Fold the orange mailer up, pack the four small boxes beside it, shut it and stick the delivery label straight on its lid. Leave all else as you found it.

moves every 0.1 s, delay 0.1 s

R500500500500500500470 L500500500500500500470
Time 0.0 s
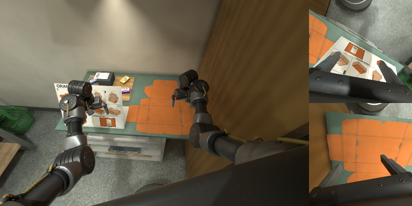C553 R544673380500600500403500477110e551629307 L419665354500600500403500477110e432626281

R495494506505498501500 L501495507504501501500
R487484517512496502500 L503487518510502502500
R480475523516494503500 L505479526515503503500
R477471524518493503500 L507476529517504503500
R476470522519493503500 L509475528518504502500
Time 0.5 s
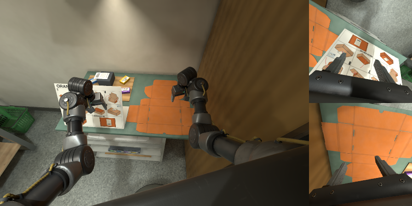C553 R537664388496598519405502470080e550629306 L421658363497598518402500481080e432626281

R474469520519492504500 L510473527518504502500
R473467518518492505500 L512471525517504502500
R471464516518491505500 L513470524517505502500
R470463513518491505500 L515469523517506502500
R469462510518491505500 L516468522518506502500
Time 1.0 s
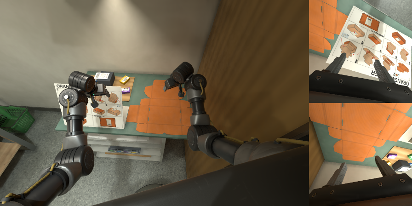C553 R524648397485587547409507458080e548629305 L427644376496589546401501489080e432626281

R468460506518490505500 L518466520518506501500
R468460503517490505500 L519465517517506501500
R467459500517489505500 L521464515517507501500
R466458497517489505500 L523464514517507501500
R466458493517489505500e498501498 L524464512517507500500
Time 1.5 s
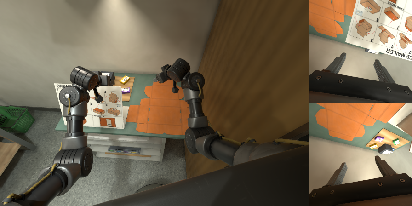C553 R507627398468567567417514446080e546630303 L437626385501571570400501500080e431626281

R465458489517489506500e497501497 L525462509517508500500
R466457486516488506500e494501496 L526461506517508500500
R466457483516488506500e491501495 L528461504516508500500
R474467485512490505500e493501496 L521471502512506500500
R487484491e496501497 L511485501507504500500
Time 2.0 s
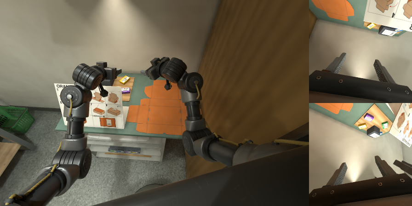C553 R491607391449545574427523436080e543630302 L449608388510550586401499513080e430626281

R497496498502498501500e499501499
R500501501
R500501501500500500500
hold
hold
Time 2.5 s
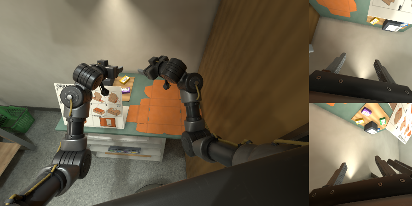C553 R490606391448543574428524435080e543630301 L450607388512549587401498514080e430626281

B500500501
B500500507
B500500517
R500500500 B500500530
R498500499 L498500499 B500500541
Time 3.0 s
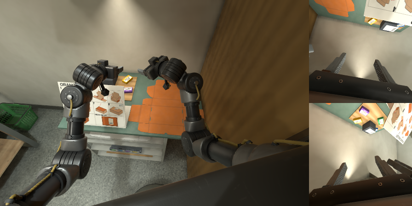C553 R490606391448543574428523435080e542630301 L450607388512549587401498514080e429626281

L497500498 B500500550
R497499499 B500500558
L499499499 B500500565
B500500571
R500500500 L499500500 B500500575
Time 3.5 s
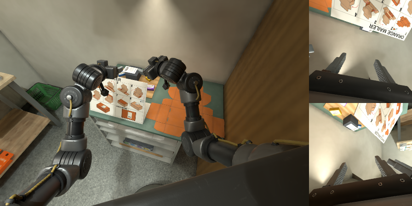C553 R490606391448543574428523435080e543630302 L450607388512549587401498514080e430626281

B500500578
R499500499 B500500578
B500500576
B500500572
L501499499 B500500567
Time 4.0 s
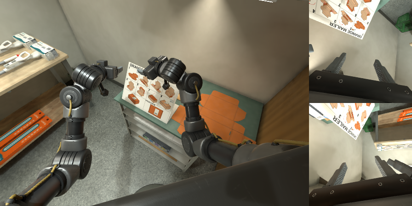C553 R490606391448543574428524435080e543630302 L450607388512549587401498514080e430626281

B500500560
L501499500 B500500552
R501500500 B500500542
L502500500 B500500532
R502500500 L502500500 B500500519
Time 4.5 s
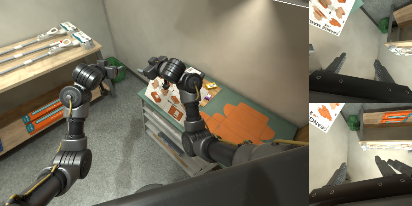C553 R490606391448543574428524435080e543630302 L450607388512548587401499514080e431626281

R503500500 B500500508
L503499501 B504500501
B512500499
B521500500
B529500500
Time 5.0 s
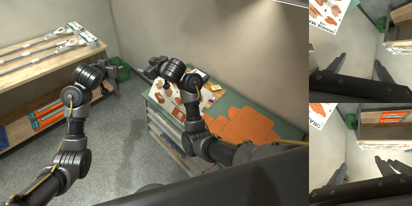C553 R490605391448543574428524435080e542630303 L450606388512548587401498514080e429626282

R498502504 B538500500
B545500500
L500501501 B551500500
B556500500
B561500500
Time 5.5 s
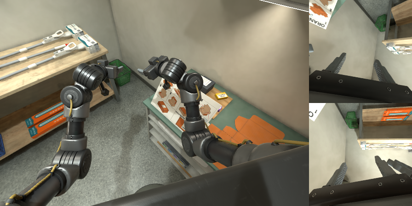C553 R490606391448543574428524435080e543630302 L450607388512548587401498514080e430626281

B565500500
B568500501
B568500501
B568500500
B565500500
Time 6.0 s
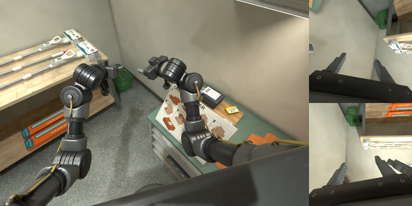C553 R490606391448543574428523435080e543630301 L450607388512549587401498514080e430626280

B562500501
B558500501
B554500500
B549500500
B540500500
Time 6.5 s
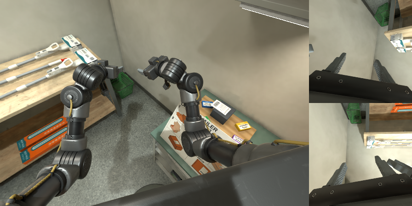C553 R490606390448543574428523435080e543630301 L450607388512549587401498514080e430626280

R501499498 B532500500
B525500500
B516500500
hold
B501500498
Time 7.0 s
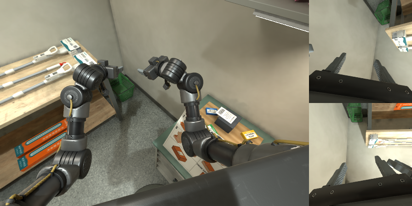C553 R490606390448543573428523435080e543630301 L450607388512549587401498514080e430626280

B500500493
B500500486
B499500480
B499500475
R502500501 L502500501 B500500469
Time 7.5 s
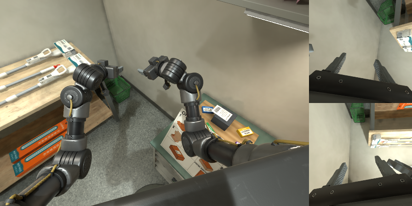C553 R490606391448543574428524435080e543630301 L450607388512549587401498514080e430626281

B500500464
B500500459
B500500454
B500500449
R501500500 L501500500 B500500445
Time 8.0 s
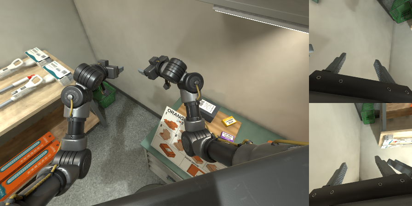C553 R491606391448543574428524435080e543630302 L450607388512549587401498514080e430626281

B500500441
B500500436
B500500433
L501499500 B500500429
R501500500 B500500427
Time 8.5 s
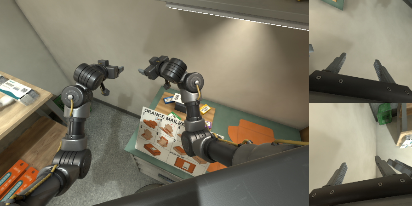C553 R491606391448543574428524435080e543630302 L451607388512549587401498514080e430626281

B500500425
B500500421
B500500419
B500500417
L501500499 B500500416
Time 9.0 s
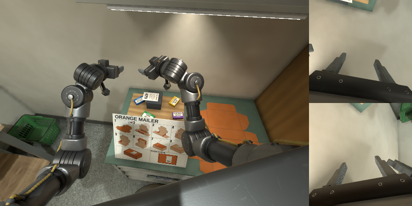C553 R491606391448543574428524435080e543630302 L451607388512549587401498514080e430626281

B500500414
B500500416
B500500415
B500500416
B500500417
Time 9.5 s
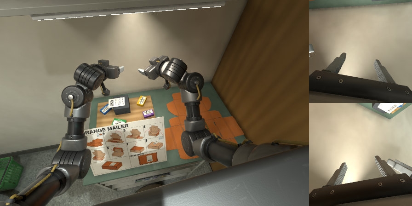C553 R491606391448543574428523435080e543630302 L451607388512549587401498514080e429626281

B500500417
B500500420
B500500420
B500500424
B500500426
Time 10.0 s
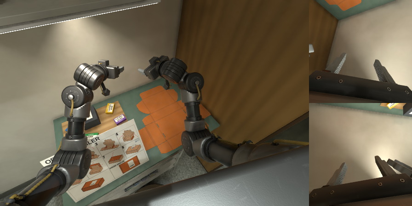C553 R491606391448543574428523435080e543630302 L451607388512549587401498514080e430626281

B500500430
B500500432
B500500436
L499500500 B500500440
B500500444
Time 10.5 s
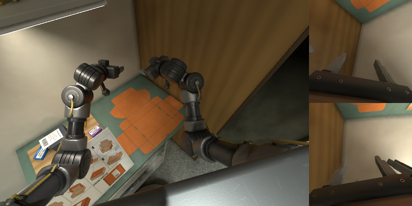C553 R491606391448543574428523435080e542630302 L451607388512549587401498514080e429626281

B500500448
R499500499 L499499499 B500500454
B500500459
B500500465
B500500469
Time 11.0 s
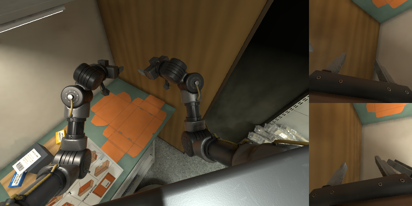C553 R490606391448543574428523435080e543630302 L450607388512549587401498514080e429626281

R499499500 B500500475
L499500499 B500500481
B500500486
R498500499 L498500499 B500500492
hold
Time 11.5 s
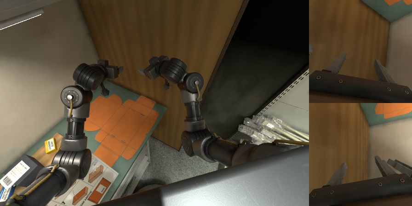C553 R490606391448543574428523435080e542630302 L450607388512549587401498514080e430626281

hold
hold
hold
hold
Le495499501
Le482495504
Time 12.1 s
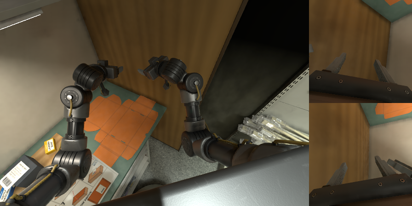C553 R490606391448543574428524435080e543630302 L450607388512549587401498514080e429626281

Le468490507
Le461485508
L499500500e460481509
Le460478510
Le461475511
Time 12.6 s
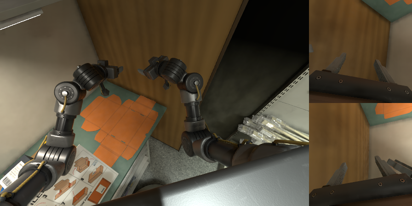C553 R490606391448543574428524435080e543630302 L450607388511548587401498514080e411618285

Le462471511
Le464467511
Le467465511
Le469462511
Le471460511
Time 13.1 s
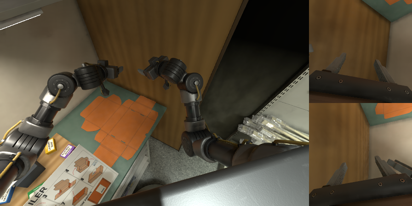C553 R490606391448543574428524435080e543630302 L450607388511548587401498514080e393602290

Le475457511
Le479457511
Le483455511
Le488452512
Le491453511
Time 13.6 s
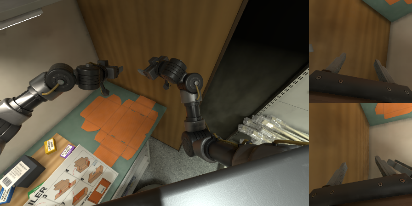C553 R490606391448543574428524435080e543630302 L450607388511548587401498514080e383579296

Le494455510
Le497467507
hold
hold
hold
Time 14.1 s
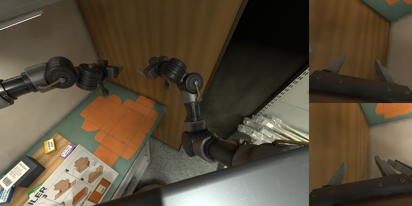C553 R490606391448543574428524435080e543630302 L450607388512548587401498514080e382567299

hold
Re511499506
Re529497515
Re543493522 L500500500
R501500500e547488525
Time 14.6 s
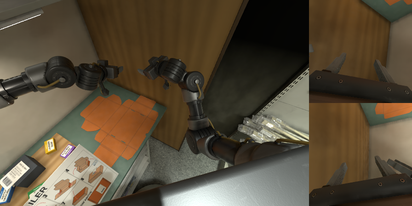C553 R490606391448543574428524435080e553629306 L450607388512549587401498514080e382567299

Re547484526
Re545480525
Re542476525
Re540472525
Re537469524
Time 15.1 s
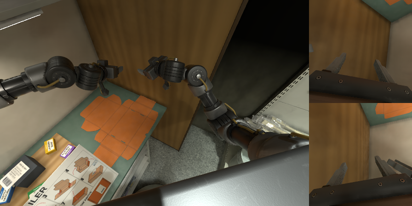C553 R490606391448543574427524435080e574618319 L450607388512549587401498514080e382567299

Re533466524
Re529464523
Re526462521
Re522460520
Re519459519
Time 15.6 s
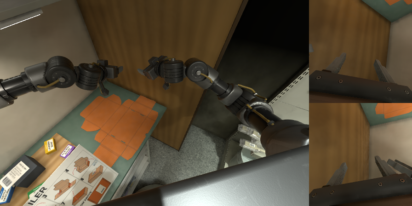C553 R490606391448543574427524435080e588600330 L450607388512549587401498514080e382567299

Re515459518
Re512458516
Re509458515
Re505458514
Re502457513
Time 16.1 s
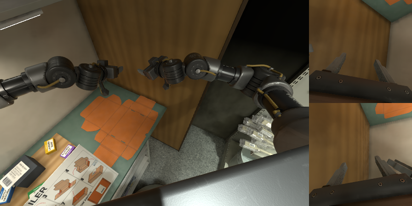C553 R490606391448543574428524435080e594579338 L450607388512549587401498514080e382567299

Re498458511
R500500500e496457510
Re494458509
Re491457508
Re488458507
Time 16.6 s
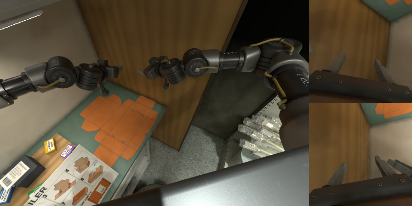C553 R490606391448543574428524435080e592559343 L450607388512549587401498514080e382567299

Re486461505
R501501500
hold
R501500500e498496501
hold
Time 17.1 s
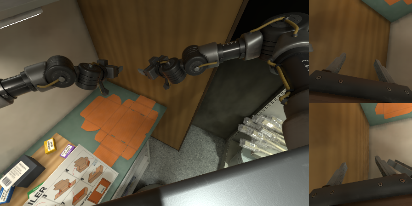C553 R490605391448543574428524435080e588548344 L450606388512549587401498514080e382566299

hold
hold
R499502499 L500502500
R500506500e500507500 L500507500e500504500
R500512500e500512500 L500512500e500510500
R501517500e500517500 L500517500e500516500
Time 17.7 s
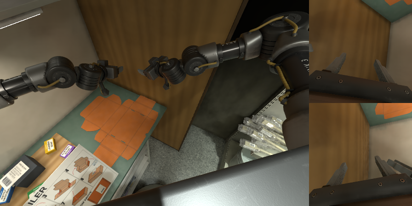C553 R490606391448543574428524435080e588549344 L450607388512549587401498514080e382567299

R500521500e500521500 L500520500e500521500
R500525500e500526500 L500525500e500524500
R500529500e500529500 L500529500e500527499
R500525500e500525500 L500525500e500524499
R500520500e500520500 L500520500e500520500
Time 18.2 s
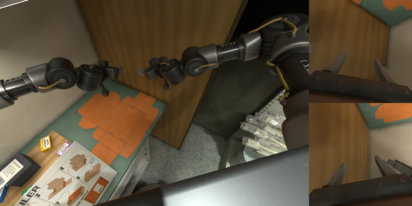C553 R490608391448543574428524435080e588551344 L450609388512549587401498514080e382569299

R500519499e500520500 L500519499e500520500
R500522499e500522500 L500522499e500522500
R500521500e500522500 L500521500e500522500
R500522500e500522500 L500522500e500522500
R500521500e500521500 L500521500e500522500
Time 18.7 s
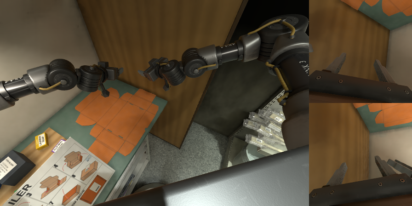C553 R490608391448543574428524435080e588550344 L450609388512549587401498514080e382569299

R500522500e500522500 L500522500e500522500
R500521499e500522500 L500521500e500522500
R500521499e500522500 L500521499e500521500
R500521500e500522500 L500521499e500521500
R500523500e500523500 L500523500e500523500
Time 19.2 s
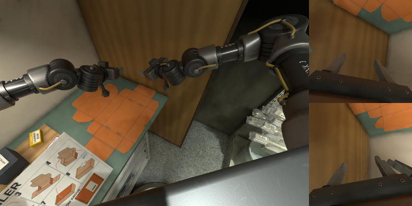C553 R490607391448543574428524435080e588551344 L450609388512548587401498514080e382569299

R500522500e500522500 L500522500e500522500
R500521500e500521500 L500521500e500521500
R500521500e500521500 L500521500e500521500
R500521500e500521500 L500521500e500521500
R500520500e500520500 L500520500e500520500
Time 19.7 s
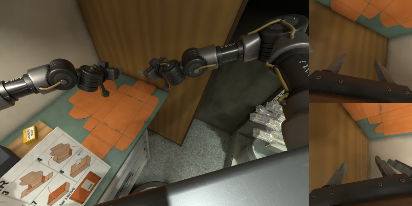C553 R490608391448543574428524435080e588551344 L450609388512549587401498514080e382569299

R500518500e500519500 L500518500e500519500
R500519499e500519500 L500519499e500520500
R500520499e500521500 L500520499e500521500
R500520500e500520500 L500520500e500521500
R500517500e500518500 L500517500e500518501
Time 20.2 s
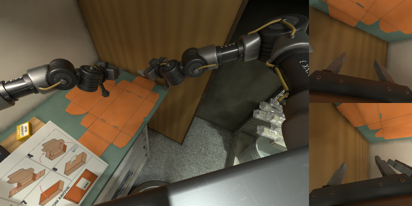C553 R490607391448543574428524435080e588550344 L450608388512549587401498514080e382568299

R500513500e500514500 L500513500e500515501
R500508499 L500507500
R501502500
hold
hold
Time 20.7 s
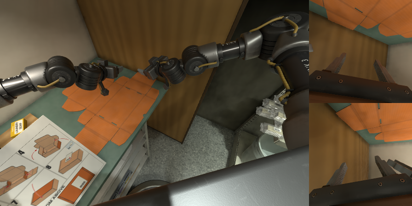C553 R490606391448543574428524435080e588548344 L450607388512548587401498514080e382566299

hold
R498507495499487489500 L503505489498508505500
R497513489498474479500 L506509477495516510500
R498516485498468473500e498473498 L507510470494520513500
R499517484498467473500e488472500 L507510470494520514500
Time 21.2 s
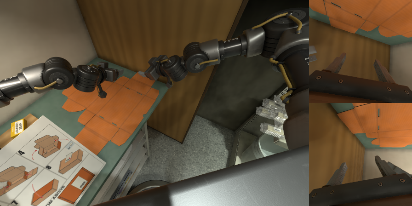C553 R489609388442554560449534421080e588542344 L451609382519553583404491528080e378564297

R500517485498467473500e480472501 L507511471493520514500
R501517486497467473500e473471501 L506511472493520513500
R503517487497467472500 L506512471493521513500
R504517488498467472500e461482502 L506511470493521513500
R505517489498467473500e457489502 L506510470493520513500
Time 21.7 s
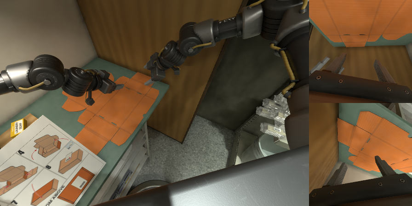C553 R490618381450583525519539410080e574529344 L455614367531567567425475561080e376557295

R506517490498467472500e452497502 L506511470493520513500
R508516493498468472500e445500500 L506511470493520513500
R508516494498468473500e442505498 L505511471494520513500
R508516497499466476500e445509496 L504511470494520513500
R508516498499464481500e454514496 L504510470493521514500
